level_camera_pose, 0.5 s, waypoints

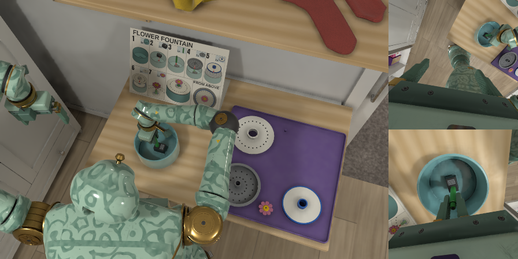R -230 1292 618, 1 100 0, -34 0 -94, 15. L -483 911 504, 1 100 0, 100 -1 -1, 110. Base. Camera 2279, -5 89 45, 100 6 0
R442823404501600500466500406015 L379728376501600500600499499110 B500500500

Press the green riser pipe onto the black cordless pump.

R442824404500600500466500406034
